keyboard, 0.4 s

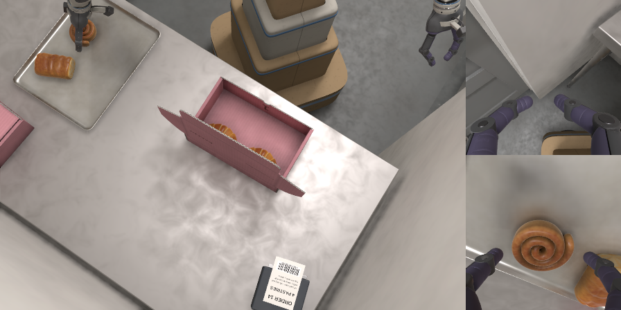R -444 1320 660, -27 96 0, -1 -1 -100, 101, tips 0 -59 146, 0 59 147. L 534 1231 530, 18 84 -52, -94 0 -34, 26, tips 0 22 146, 0 -21 146. Base. Camera 1360, -1 98 22, 100 1 0

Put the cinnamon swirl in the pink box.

R> d1 f14 w1 x32 thumb 0 12 1 index 0 -20 1
